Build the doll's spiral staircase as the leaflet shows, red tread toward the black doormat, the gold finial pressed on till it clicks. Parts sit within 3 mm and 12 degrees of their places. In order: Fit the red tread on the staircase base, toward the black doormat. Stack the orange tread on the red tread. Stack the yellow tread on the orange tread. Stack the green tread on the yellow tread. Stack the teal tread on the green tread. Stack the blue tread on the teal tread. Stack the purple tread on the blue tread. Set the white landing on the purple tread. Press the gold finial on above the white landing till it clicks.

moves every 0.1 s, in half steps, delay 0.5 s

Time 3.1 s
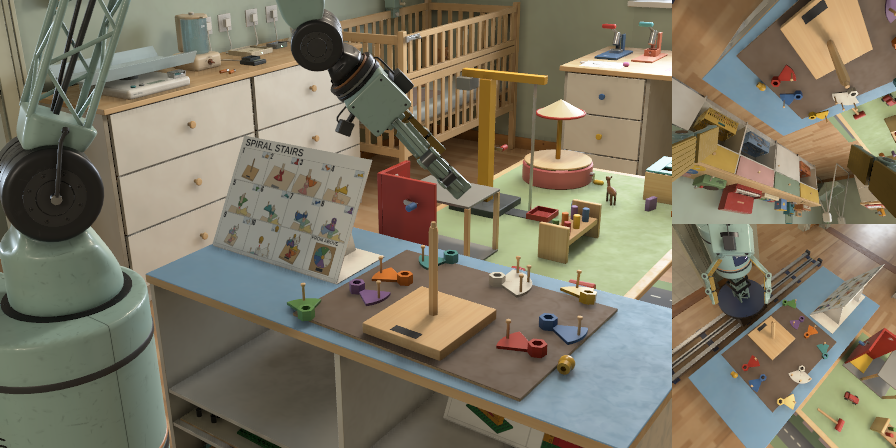C521 R545611598566574511489495599176e446440568

hold
R500496500
R500484500e500484500
R500468500e502466501
R500452500e498454499
R500446500e489450495
R500450500e491454496
R500458500e498458499
R500460500e502460501
R500460500e502458501
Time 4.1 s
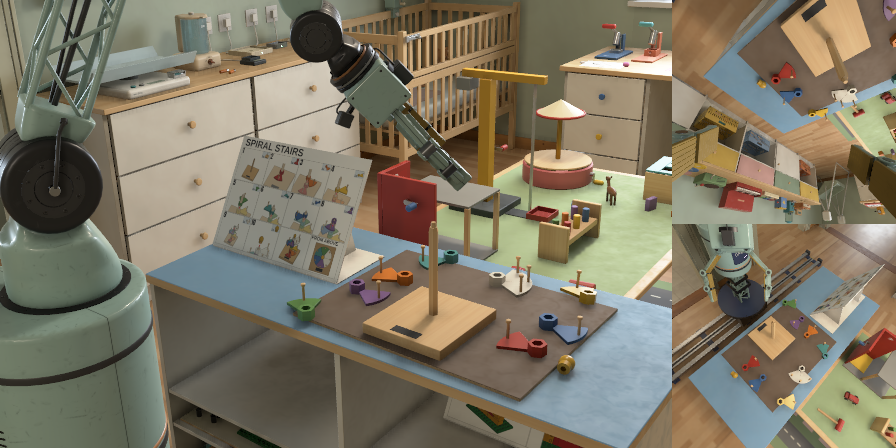C521 R545604598567574511489495599176e446434568

R500460500e502460501
R502462501e503460502
R500468500e511462505
R500482500e513476506
hold
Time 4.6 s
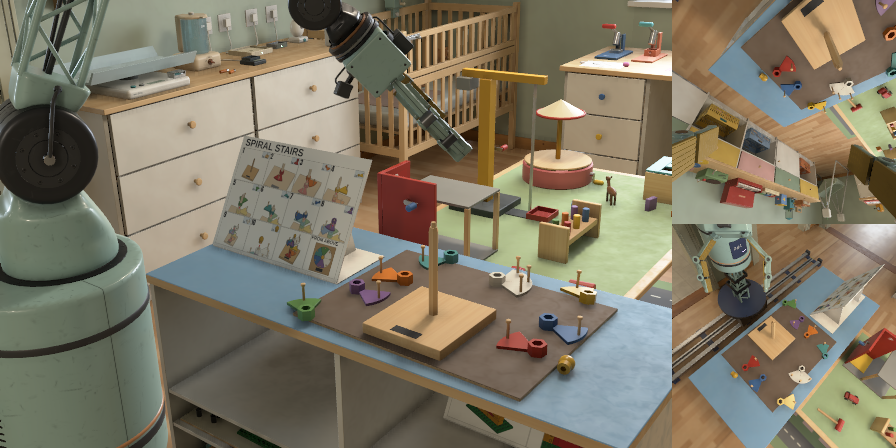C521 R545591598566574511489495599176e444422567

hold
hold
hold
R491512492504508508500
R483528483507516515500
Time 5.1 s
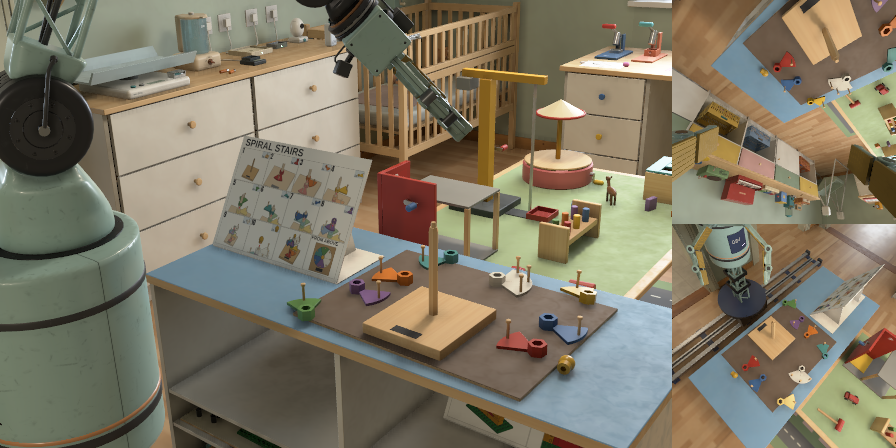C521 R545586598566574511489495599176e447415568

R479534478511522520500
R479534481513526524500
R479530481515526525500
R481530482515526525500
R481530482516528523500
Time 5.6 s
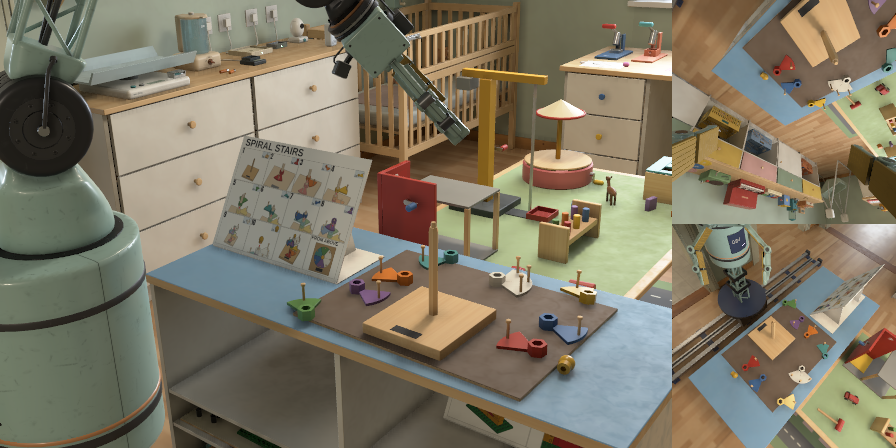C521 R543589596563577510495492600176e447415568

R483528483516528523500
R484528484518526523500
R484528484518526523500
R484526484517526521500
R485524487518526520500
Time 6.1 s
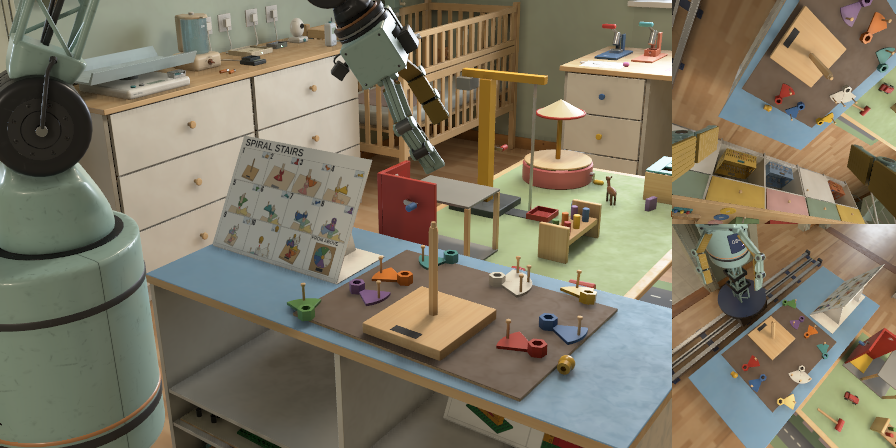C521 R537597591547588507525479594176e450416566

R484524484518528520500
R484524484520528521500
R485524487520526521500
R486524488521526519500
R486524488519526518500
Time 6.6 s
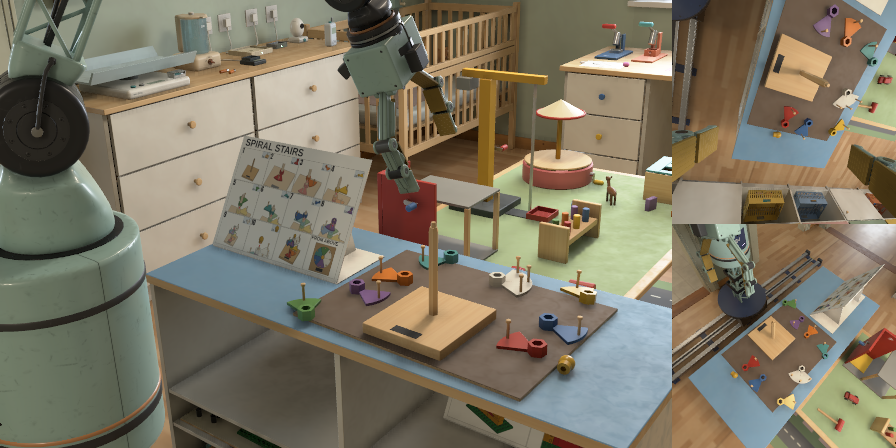C521 R534603588534594511549472582176e456418562

R485524487519526518500
R485524487520526521500
R483524486520528521500
R483526486521528519500
R480528486519526518500
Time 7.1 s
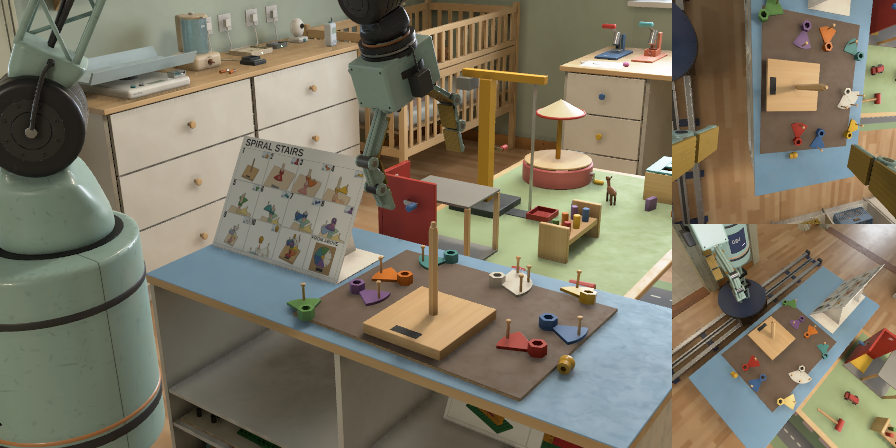C521 R530609584521596521573471561176e464421556

R481528485519526518500
R480530484520526521500
R480532484520528521500
R478534482518528520500
R476534481518526520500
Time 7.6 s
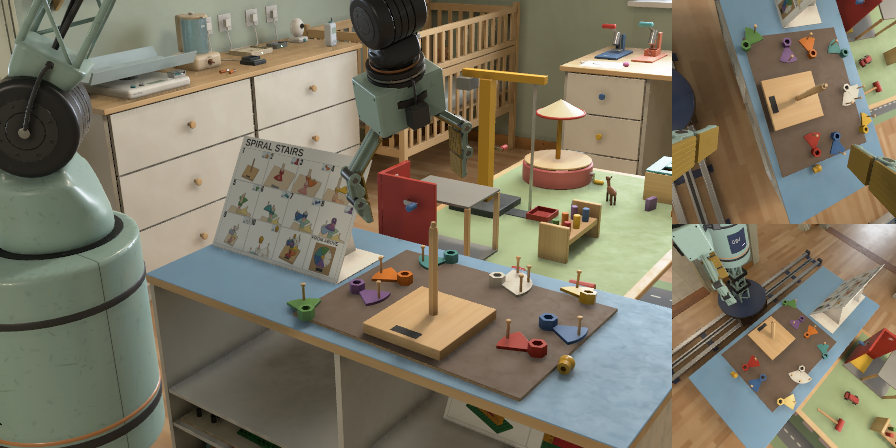C521 R526616581511594533591476535176e474427549

R476536481518526520500
R481532482515522517500
R485524487511518512500
R490514493
R497506498501502503500
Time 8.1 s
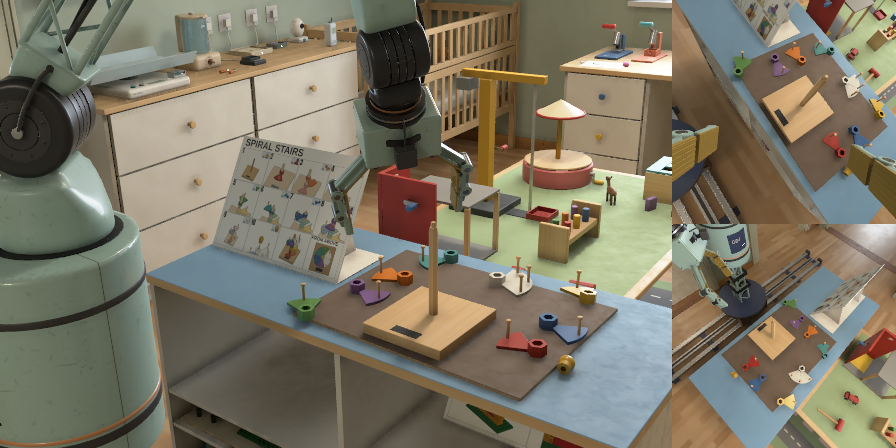C521 R520624576505589546599490508176e487435538

R499500502
hold
R502502501500500500485
R521518505500504500500
R542536510502510501460
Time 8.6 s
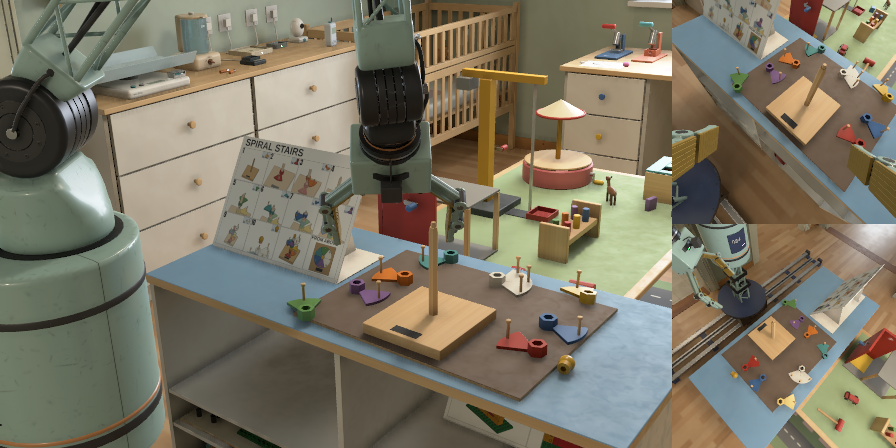C521 R517630574503585553600500494176e494442531

R565554516503518499500
R577564519501524498460
R586568520502528497460
R587568522502532497460
R587568519501536496460
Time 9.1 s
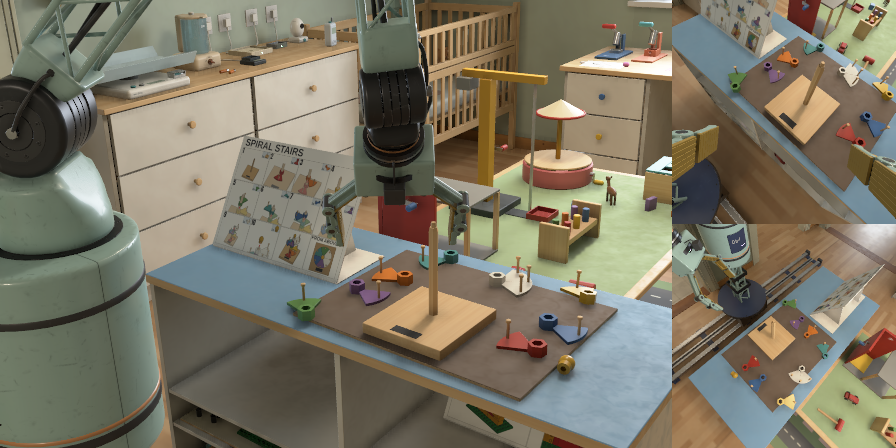C521 R523635575505585553599501490159e498445532

R586568520502538494460
R584568522502540494460
R587566519502540494500
R587566522500538493500
R588566520500538493500
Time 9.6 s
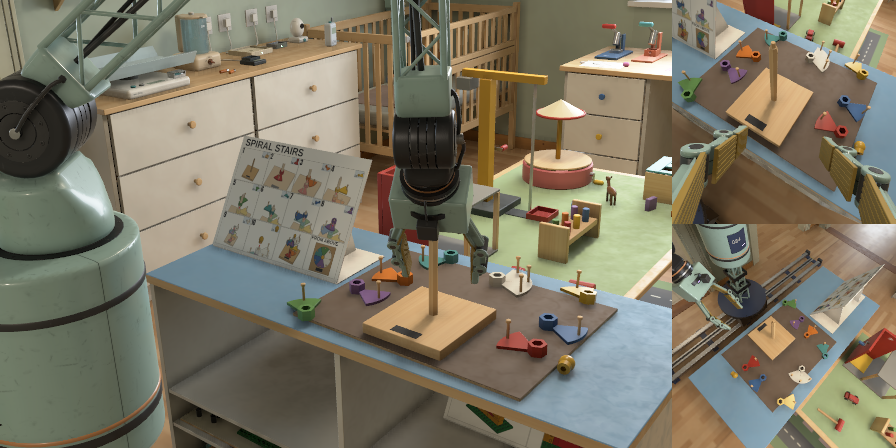C521 R542651580516584552594502467094e515463537

R587564522499534494500
R586562520499528494500
R572552519499522494500
R557538513499516494500
R531518507499510494500
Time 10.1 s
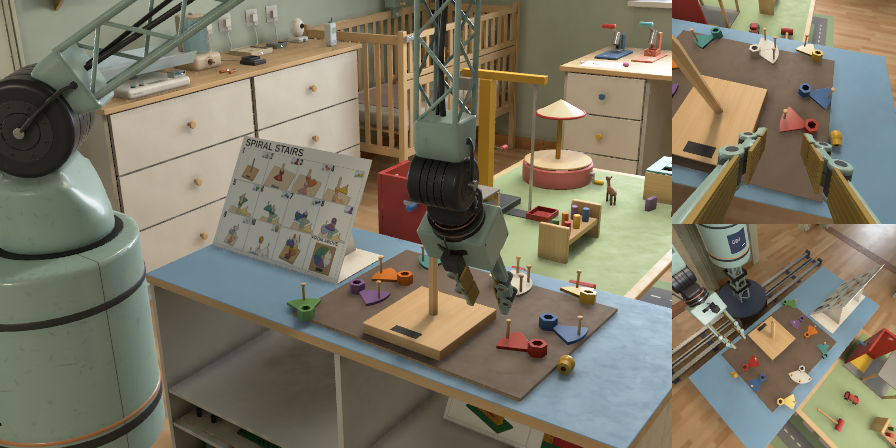C521 R565669586533582546579502439054e528482547

hold
hold
hold
R509520508498502499500
R519540515
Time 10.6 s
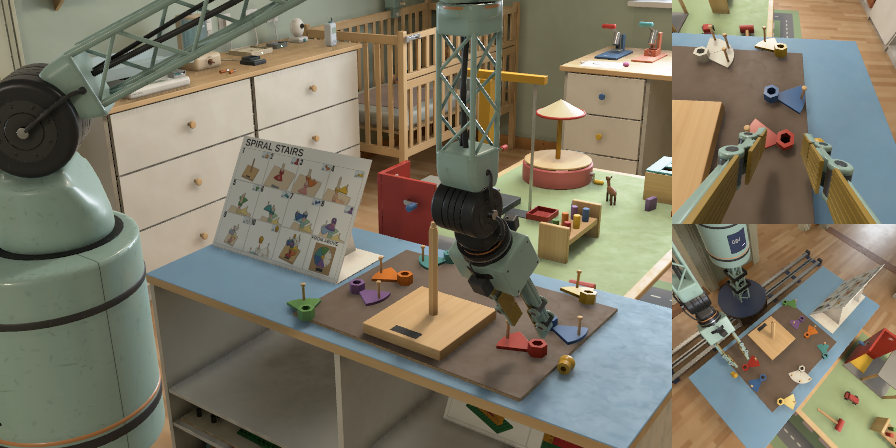C521 R581682591542582540568501427054e534495555

R522552520
R520546516
R514532512
R509522508
R502508504
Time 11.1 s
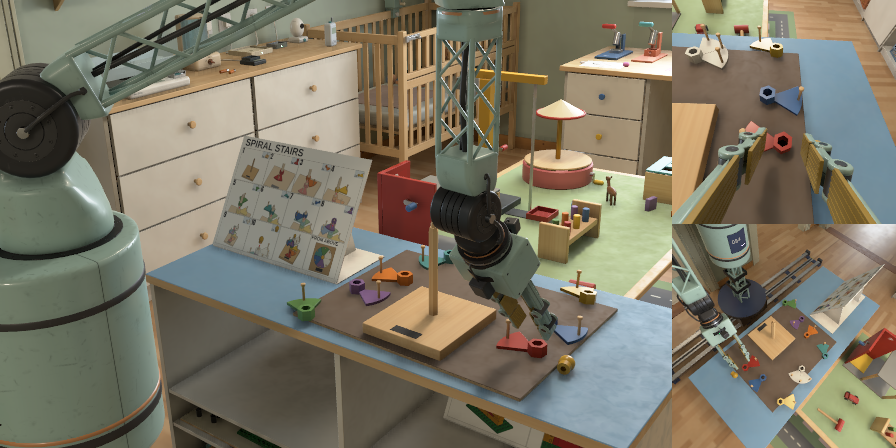C521 R583685592543582539567500426054e536499558

R502502501
hold
R500500500500500500460
R500500500500500500460
R500500500500500500460
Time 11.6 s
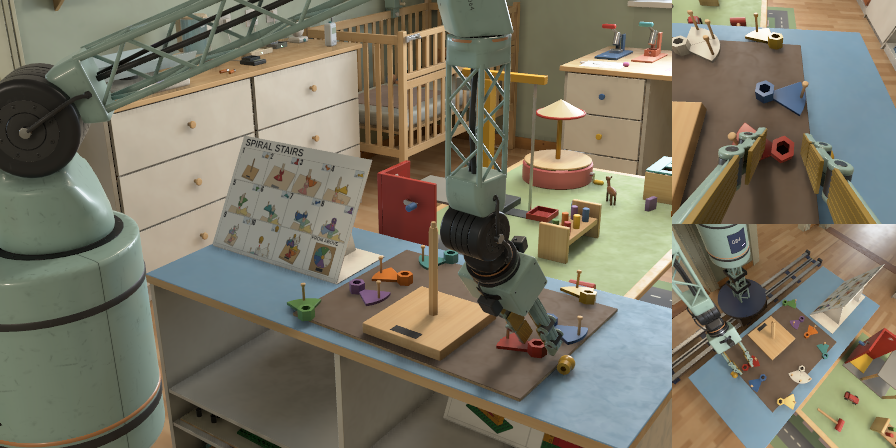C521 R586693595543582539567500426054e539507561

R500500500500500500460
R500500500500500500468
hold
hold
hold
R499488502500494500500
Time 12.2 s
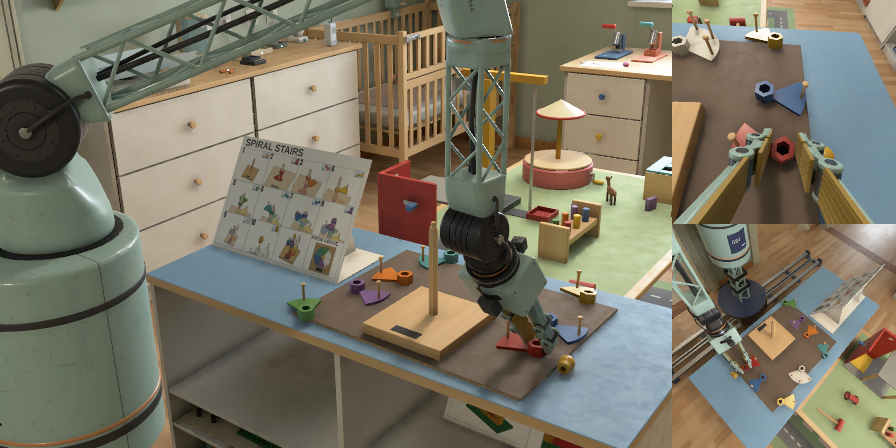C521 R586693595543582539567500426032e539507561

R496476502500484500500
R489460505502474501500
R482452509502466501500
R472446512501460503500
R468444514501460503500
R464444517502460504500
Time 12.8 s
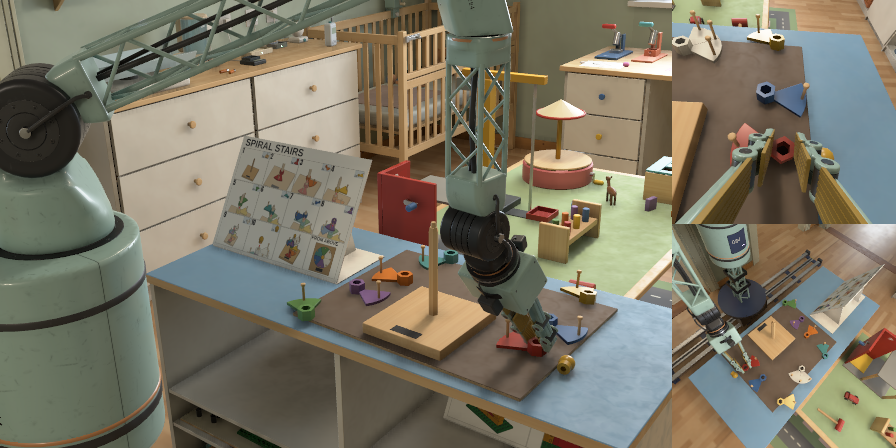C521 R585690596541581541572499431031e538505560

R460442519503460502500
R459438520503458502500
R458436522502458504500
R460436523502458504500
R458436525501458503500
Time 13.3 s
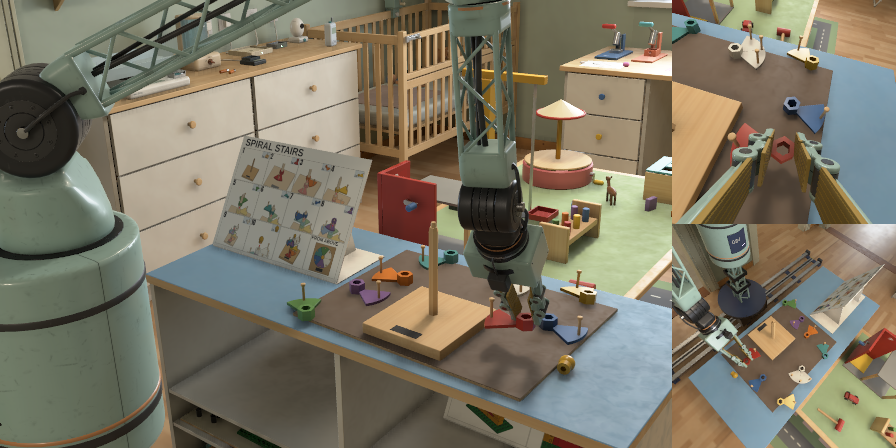C521 R579677599527582551589498455031e533492554

R460434526501458503500
R462434527501460503500
R465436527502458504500
R466438528502458504500
R466442528501458503500
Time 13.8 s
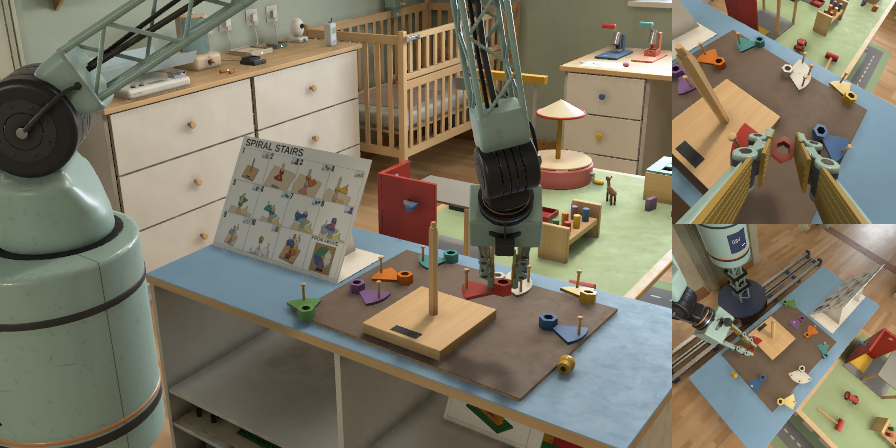C521 R567659605506582557600498492031e526479553

R468444529501460503500
R468450532501460503500
R468456532501460503500
R466464535501460503500
R463472535501460503500
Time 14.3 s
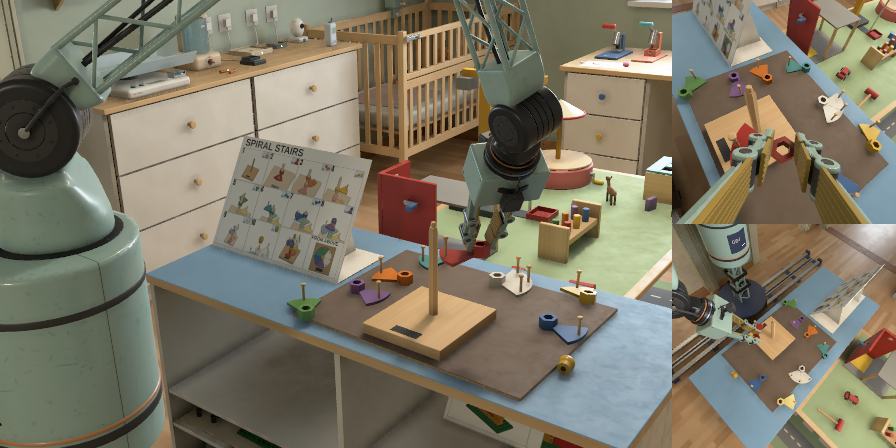C521 R558643612485582555596499528031e518469557

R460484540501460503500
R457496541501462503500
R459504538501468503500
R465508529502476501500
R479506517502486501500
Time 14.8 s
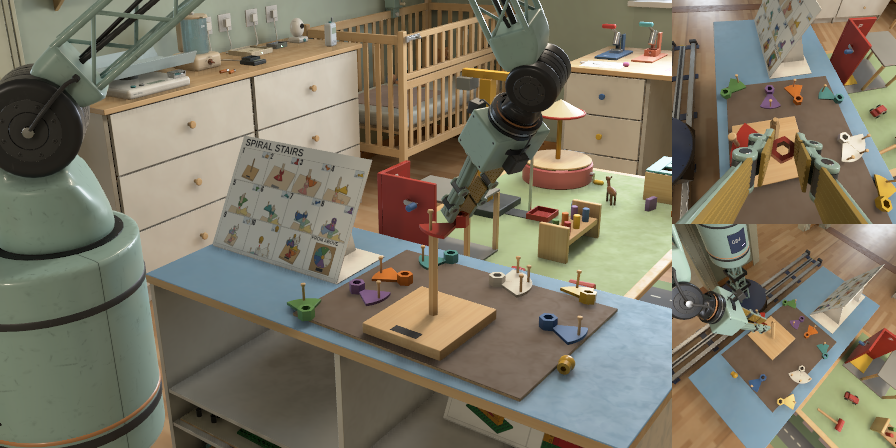C521 R550633620468582547582499557031e514465566

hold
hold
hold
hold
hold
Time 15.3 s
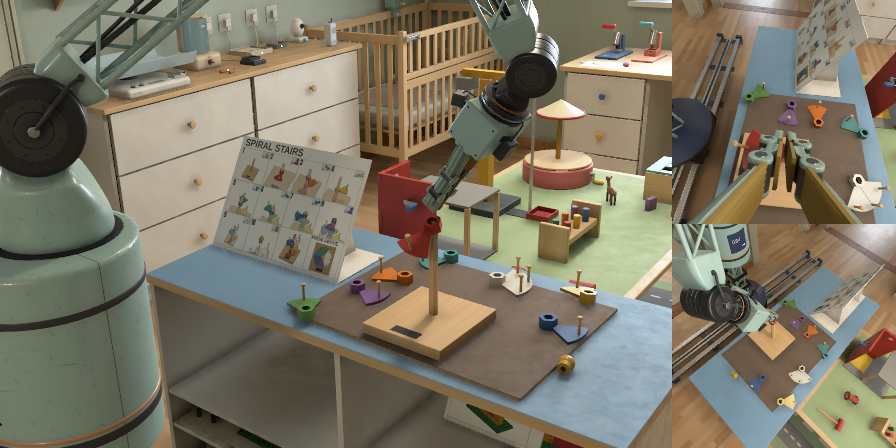C521 R540633628456582537565500576000e513467577

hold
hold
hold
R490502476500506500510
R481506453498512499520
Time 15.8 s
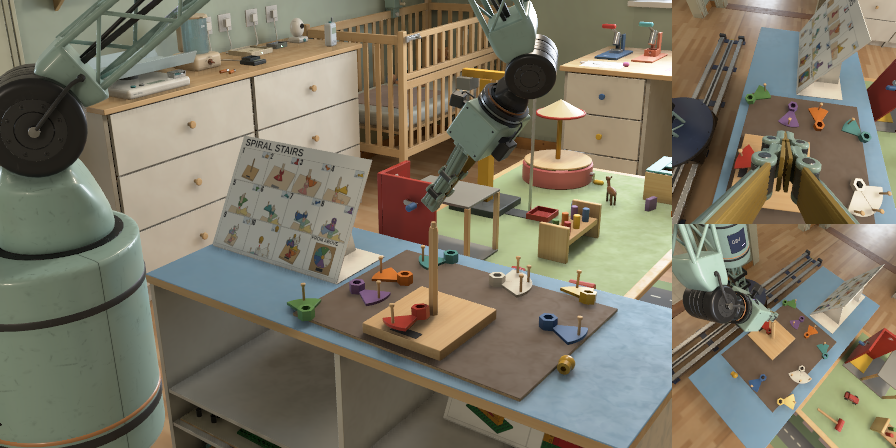C521 R540633628456581538565500576000e513467577

R478508444499524497500
R481512450498532499529
R482514456498536499500
R485516463498538499514
R487520469498538499500
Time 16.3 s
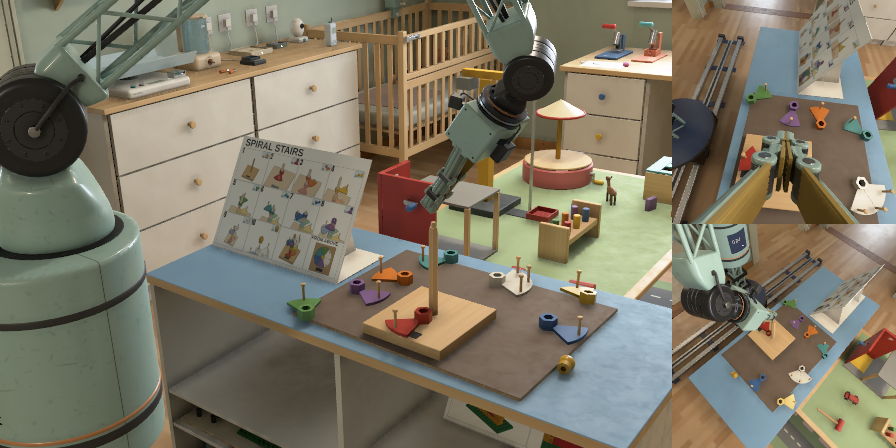C521 R538634622459582540570500572003e513466573

R488524475497538501508
R490528479497538501500
R491532482496536499507
R493534485497534498500
R494536488497534498500
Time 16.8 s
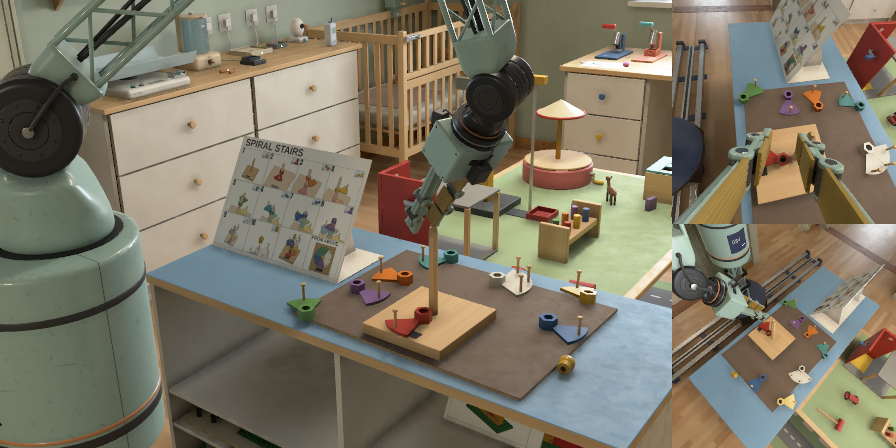C521 R534639612475582552590499544041e511460562

R496536492498534499500
R495536497497532501500
R497538501497528501500
R498538503498528499500
R498540506498528499500
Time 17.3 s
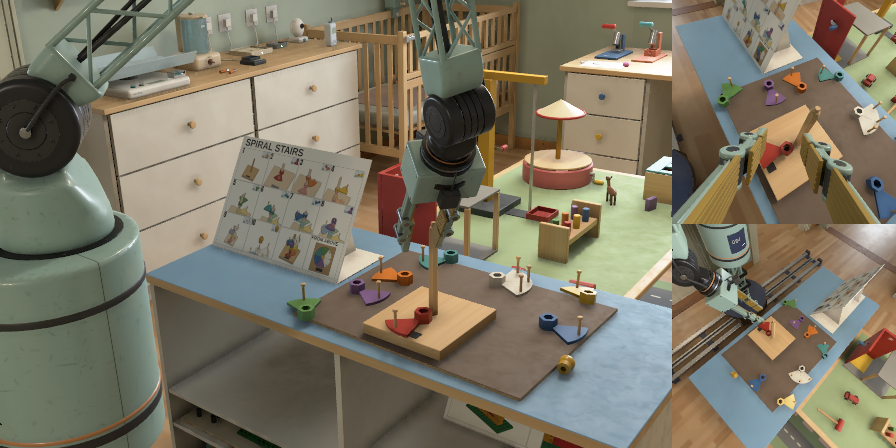C521 R532647608492583555599500516053e513462558

R497542508498528499500
R499546512497528498500
R498550513497530498500
R498554520498534499500
R498558523498534499500
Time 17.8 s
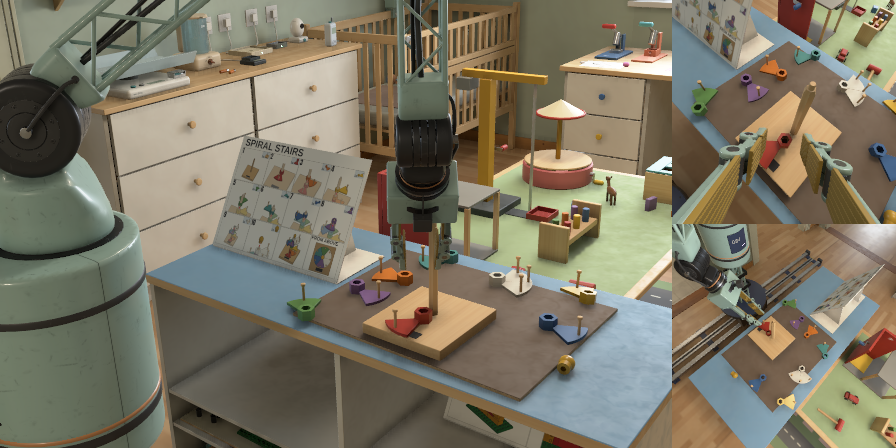C521 R531657608506583555599500488053e518469561

R500552522497530498500
R497542518498524499500
R498524513498514499500
hold
hold
